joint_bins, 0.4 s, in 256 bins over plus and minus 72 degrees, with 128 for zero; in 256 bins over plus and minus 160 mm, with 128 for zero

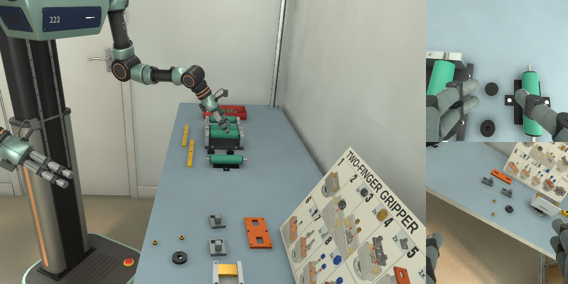R joints -50 67 117 32 1 74, 387 -327 1003, 71 42 -56, 68 -60 41, 126, tips 0 -75 146, 12 74 147, -12 74 147. L joints -6 10 102 -6 -66 123, 505 339 926, 51 23 -83, 46 -89 4, 42, tips 0 30 146, 12 -29 147, -12 -29 146. Torso joints 884. Base. Camera 989 -798 1406, -39 83 -41, 90 44 3

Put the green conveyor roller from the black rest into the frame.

128 128 128 128 128 128 255 128 128 128 128 128 128 128 128 128 137 108 111 111 138 127 86 128 128 128 128 128 128 128 128 128 128 128 128 128
